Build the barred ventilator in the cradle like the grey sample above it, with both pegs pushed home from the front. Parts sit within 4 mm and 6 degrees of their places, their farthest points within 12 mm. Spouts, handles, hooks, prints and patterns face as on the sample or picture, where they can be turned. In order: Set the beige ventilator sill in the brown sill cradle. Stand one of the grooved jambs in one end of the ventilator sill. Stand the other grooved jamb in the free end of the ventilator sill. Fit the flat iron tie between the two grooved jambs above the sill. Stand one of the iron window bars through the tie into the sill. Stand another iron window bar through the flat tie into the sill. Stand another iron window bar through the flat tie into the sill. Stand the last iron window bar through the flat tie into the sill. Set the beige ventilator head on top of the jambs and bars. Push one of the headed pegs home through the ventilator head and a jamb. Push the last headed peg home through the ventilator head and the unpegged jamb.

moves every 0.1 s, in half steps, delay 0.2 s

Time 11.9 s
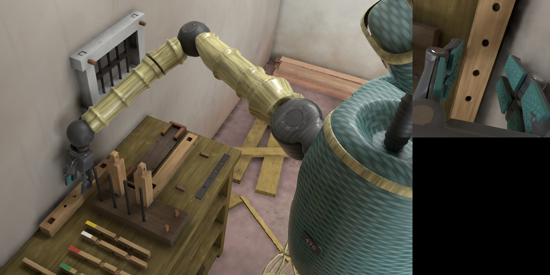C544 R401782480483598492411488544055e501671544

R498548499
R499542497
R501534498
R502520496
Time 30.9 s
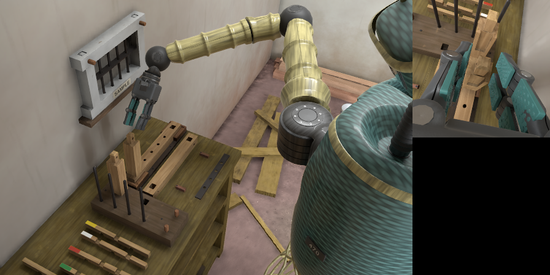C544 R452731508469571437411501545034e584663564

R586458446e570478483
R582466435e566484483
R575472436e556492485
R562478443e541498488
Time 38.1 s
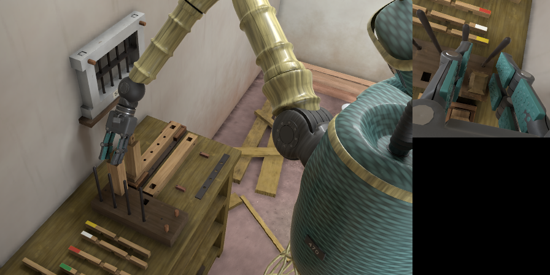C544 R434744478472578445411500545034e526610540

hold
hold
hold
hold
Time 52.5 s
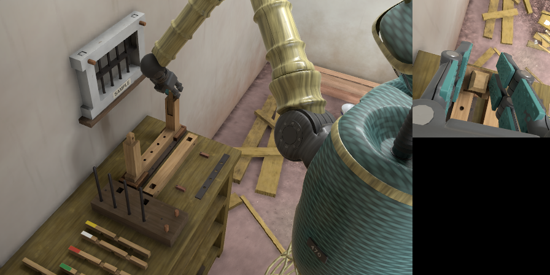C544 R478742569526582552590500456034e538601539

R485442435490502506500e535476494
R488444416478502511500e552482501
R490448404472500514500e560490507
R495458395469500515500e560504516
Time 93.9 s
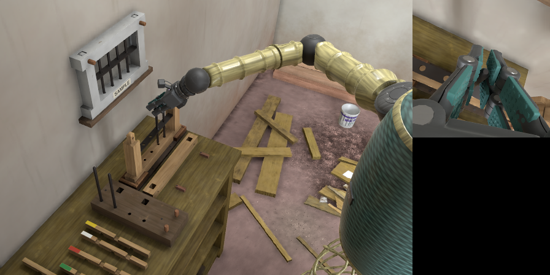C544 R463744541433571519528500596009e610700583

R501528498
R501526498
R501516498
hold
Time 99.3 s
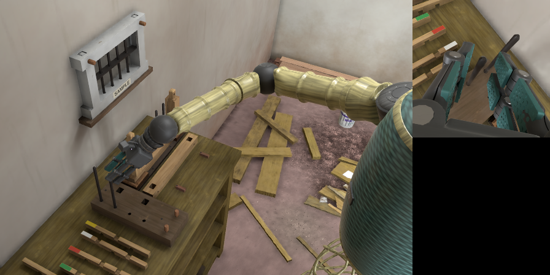C544 R438749464431571483476500597030e566715555

R487514495
R494506499
hold
hold
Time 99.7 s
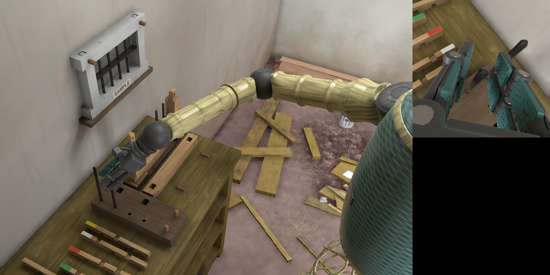C544 R433754463431571483476500597030e563718552

R501498498500500500470
hold
hold
hold
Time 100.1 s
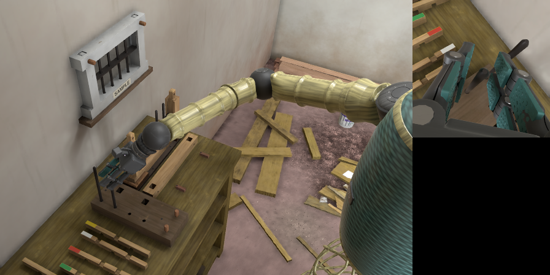C544 R433754462431571483476500597024e563719551

hold
hold
R500478500
R500456500
R502436501
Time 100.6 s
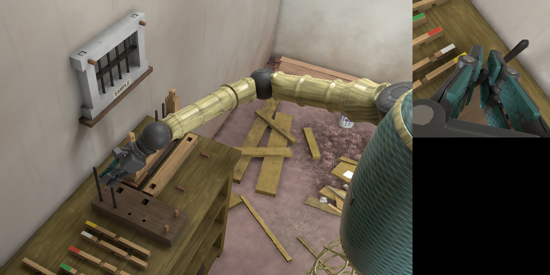C544 R433754462431571483476500597009e563718551

R508428506500504500500e497474510
R522426527500510500500e511474522
R540430549500516500500e529474536
R551438566500520500500
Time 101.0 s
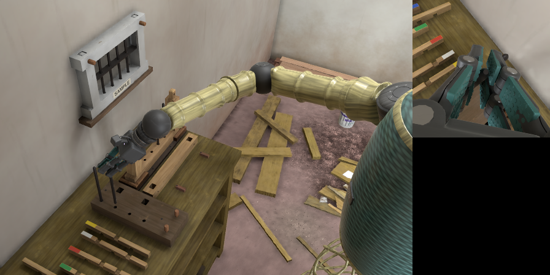C544 R434740464431571484478501598009e562713553

R558448574500522500500
R560458580500522500500
R560464582500522500500e562478549
R557470589501522498500e564482546
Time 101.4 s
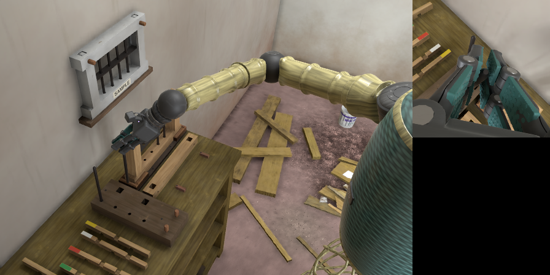C544 R446728478429571494493501600009e570707562

R552478594501522498500e567480545
R541484597500520500500e565478539
R530490596500520500500e561480535
R519494592500518500500e549484526
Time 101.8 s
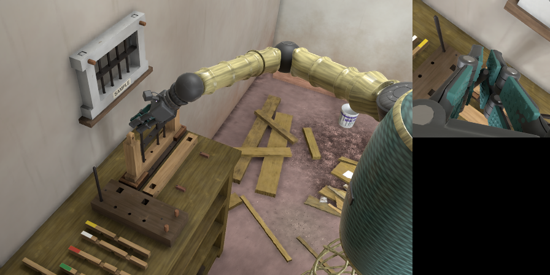C544 R457722497430571505508501600009e584702572

R508496583502516501500
R499498574503516499500
R495498565501514498500
R492500553500510500500
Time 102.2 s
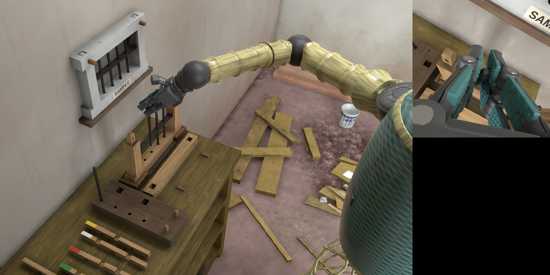C544 R460721517431570514521501598009e595699579

R493500544500506500500
R494500533500504500500e508502502
R495498522
R497500510
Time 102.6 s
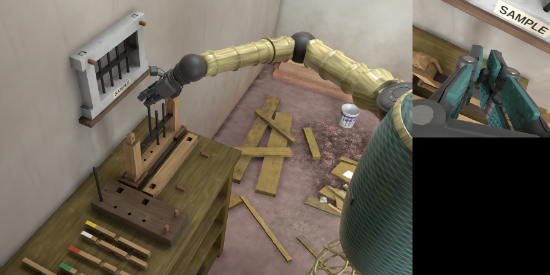C544 R459721528432571519527501596009e598696580

R501498503
hold
hold
hold
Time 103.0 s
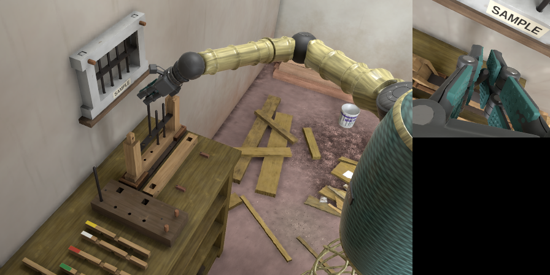C544 R458721531432571519528501596009e599697581

hold
R499498497
R500498496
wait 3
R500508500
R498520499
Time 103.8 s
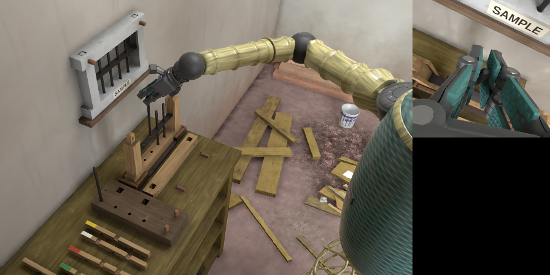C544 R458721530432571519528501596009e599697581

R499524497
R501524498
R503534499
R501546498
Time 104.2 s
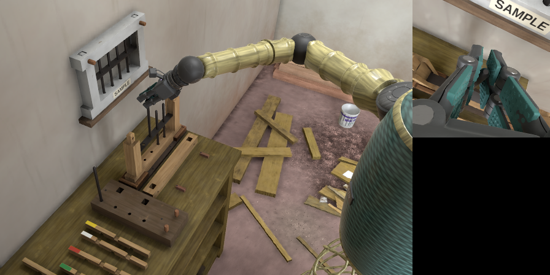C544 R458725530432571519528501596009e599698580

R501558498e505524496
R501562498e504530493
R501552498e503522495
R501536498
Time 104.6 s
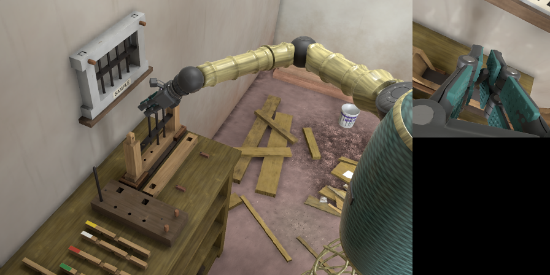C544 R458737530432571519528501596009e600701580

R502526496
R502524496
R501526498
R500528500
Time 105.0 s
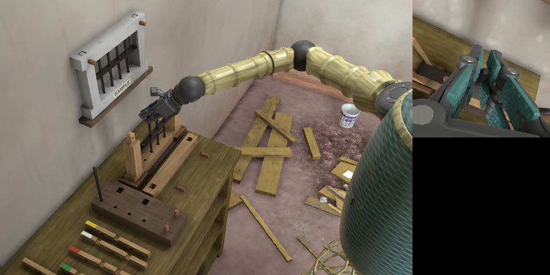C544 R458745530432571519528501596009e601704579

R499528497
R499526497
R501516498
hold
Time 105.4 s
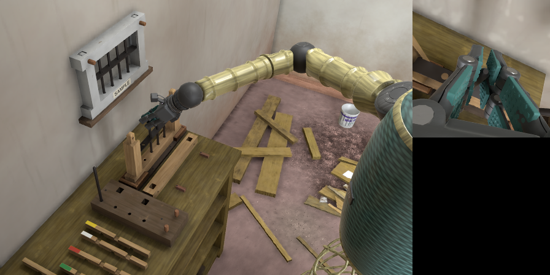C544 R458751530432571519528501596009e601706579

hold
hold
R500502500501500498518
hold
R499500497500500500500
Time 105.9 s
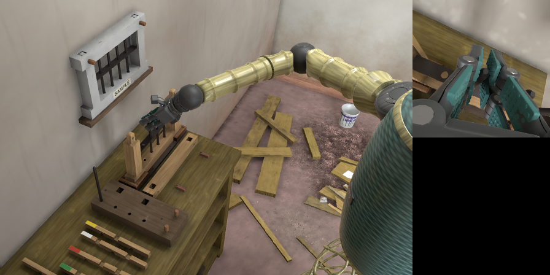C544 R458752530432571519528501596009e601707579

hold
hold
hold
hold
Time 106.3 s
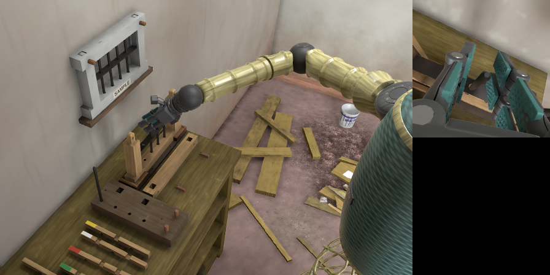C544 R458753530432571519528500596027e601707579

hold
hold
hold
hold
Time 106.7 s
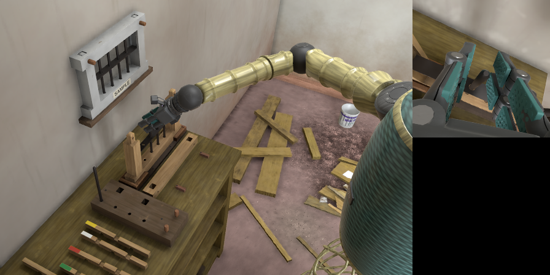C544 R458753530432571519528500596027e601707579

R514486496
R527470492
R538458489e523486512
R542454484
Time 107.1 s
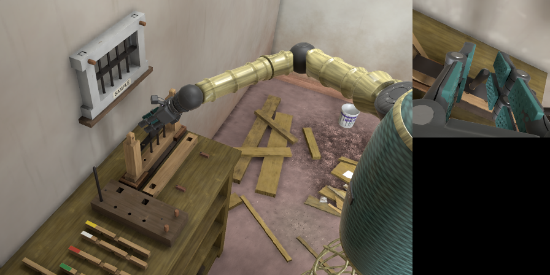C544 R459752530432571519528500596027e601706579

R537452470500496500500
R525452452500492500503
R508456430500486500500
R489464410500482500500e458506485
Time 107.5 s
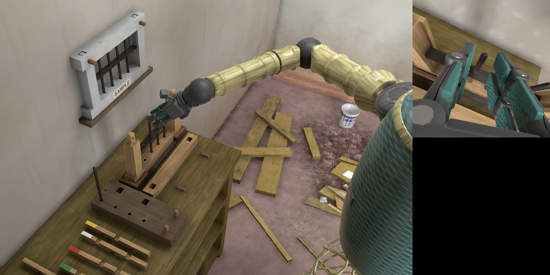C544 R467742526432571519527501596027e606702582

R472474403500480500500e443520474
R458488405500478500500e436520470
R448498411500478500500e430520465
R442504414500478500500e431520463
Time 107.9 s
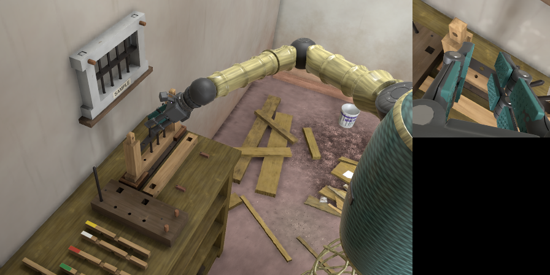C544 R466734509430571510515500599030e598703579

R434512419500478500500e431522459
R431518425499476502500e436518459
R429522430499476502500e439516458
R426522435501478503500e439518454
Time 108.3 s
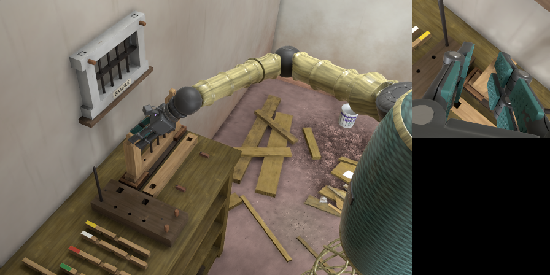C544 R453735491429571499499500600030e583708570

R431526443501480503500e443518454
R438524451499482502500e453512461
R453518466500488500500e464508469
R468512479500494500500
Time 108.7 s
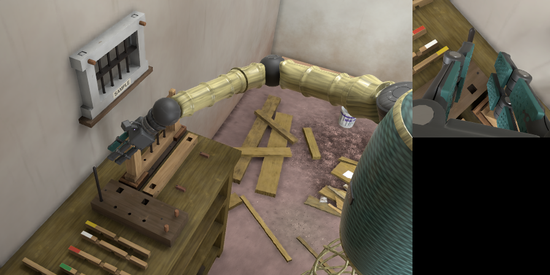C544 R438740477430570487482500598030e570711560

R485506490
hold
hold
hold
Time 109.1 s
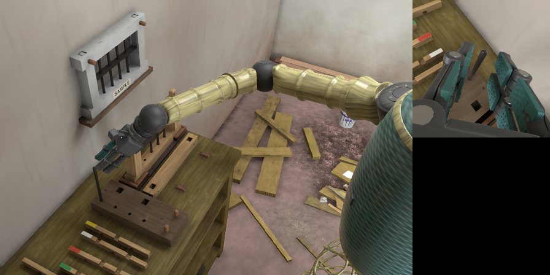C544 R430743471431570483476500597030e564712555

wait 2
R500500500
hold
R502500501
hold
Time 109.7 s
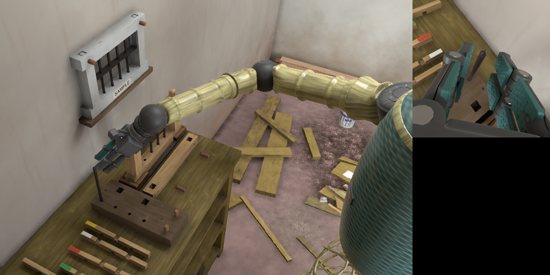C544 R430743471431570483476500597030e564712555

R500500500
hold
R493506496
R481518492
R471528491
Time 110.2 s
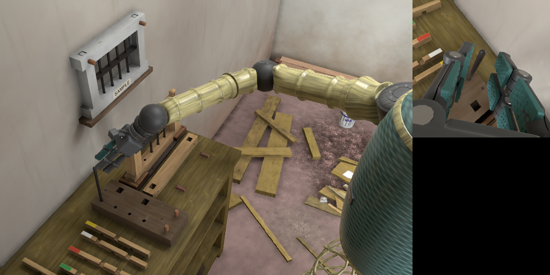C544 R430744472431570483476500597030e564712555

R466534491
R468532492
R472528492
R480520494
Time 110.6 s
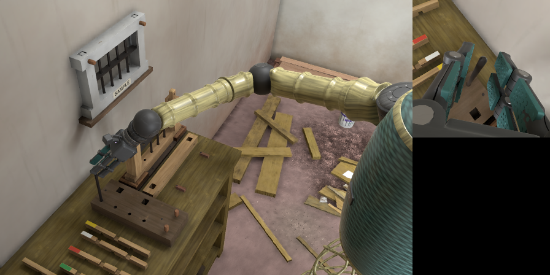C544 R424749470431570483476500597030e560714552

R491510495
Re500510496
R501498498
hold
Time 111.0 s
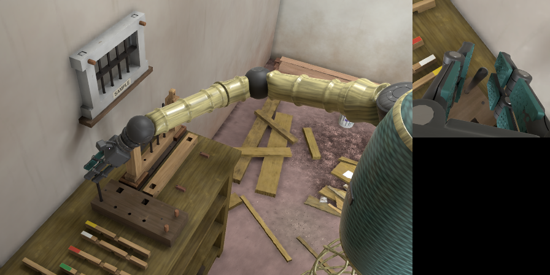C544 R420754469431570483476500597030e558716548

hold
R500500500500500500470
hold
hold
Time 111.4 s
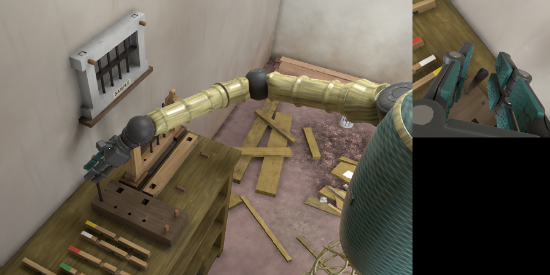C544 R420754469431570483476500597030e558717548

hold
hold
hold
R501478498
R501454498
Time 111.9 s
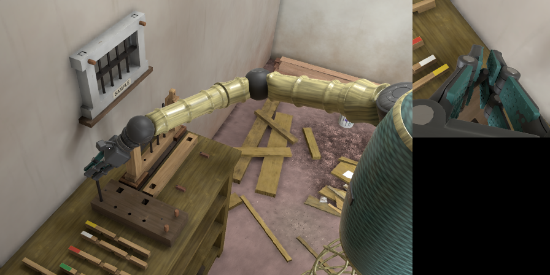C544 R420754469431570483476501597009e558717548

R501436503
R503430511
R509426534500506500500e511472522
R514426562500514500500
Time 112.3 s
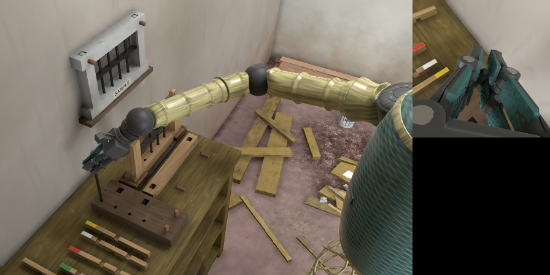C544 R420744470431570483476500597009e557713549

R518438585500522500500
R520448595499526502500e534476539
R522456598500528500500e536484535
R525466602502528501500
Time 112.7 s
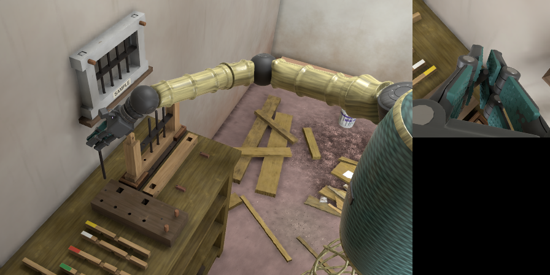C544 R423730484429570491488501599009e561706555

R530474600502526501500
R540482594500524500500
R552486580500522500500e553492537
R560490562500520500500
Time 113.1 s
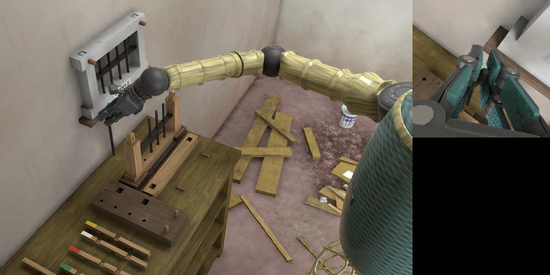C544 R429723506428570505508500600009e570702564

R562494540501518498500
R562494524501516498500
R556498510500512500500
R548498503500508500500
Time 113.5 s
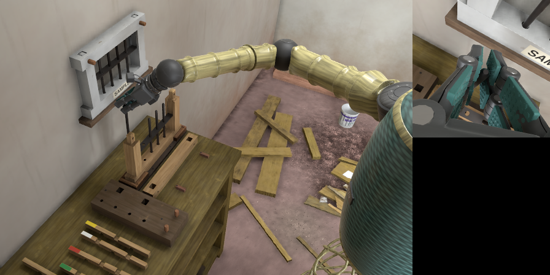C544 R442721518430570516522500598009e581700572

R537498499e520504509
R526498498500502500500e515504506
R514500496500502500500
hold
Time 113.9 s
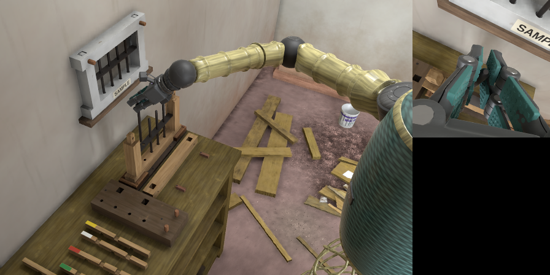C544 R452721520431570519527500596009e588699576

hold
hold
hold
hold
hold
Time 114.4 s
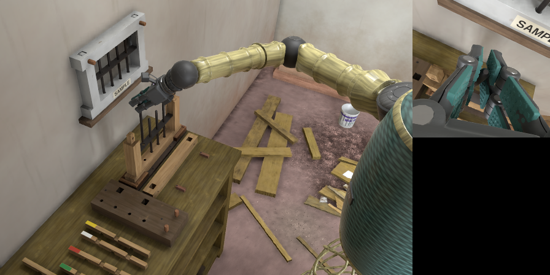C544 R453721519431570520528500596009e589699576

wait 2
R502508496
R500518496499500497500
R499524497
R500526500
R503534499
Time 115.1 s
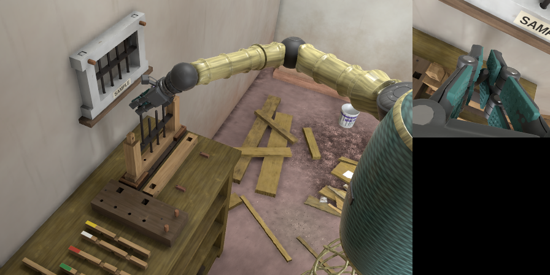C544 R452724519432571519528500596009e589700576

R501544498
R501558498e508524498
R501564498e507530495
R500552500
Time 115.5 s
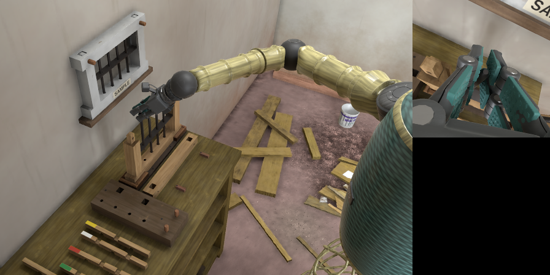C544 R452733519432571519528500596009e590702576

R501534498
R501524498
R501524498
R501526498
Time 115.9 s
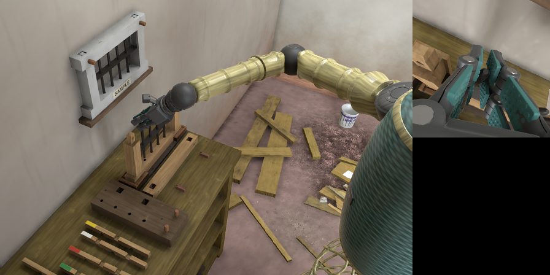C544 R452743519432571519528500596009e591706575

R501530498
R501530498
R500526500
R500514500
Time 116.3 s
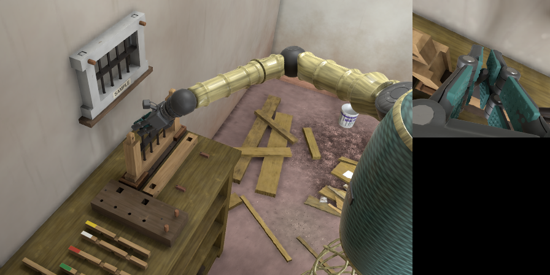C544 R452750519432571519528500596009e591708574

R501504498
hold
hold
R499502497500500500518
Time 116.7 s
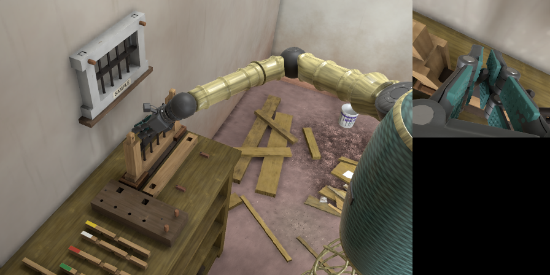C544 R452752519432570520528500596009e592709574

hold
hold
R500498500
hold
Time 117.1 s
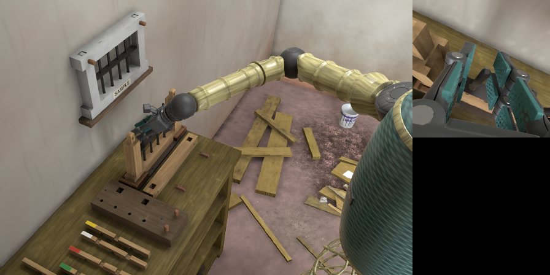C544 R452753519432570520528500596027e591710574

hold
hold
R514484494
R531468489e516494508
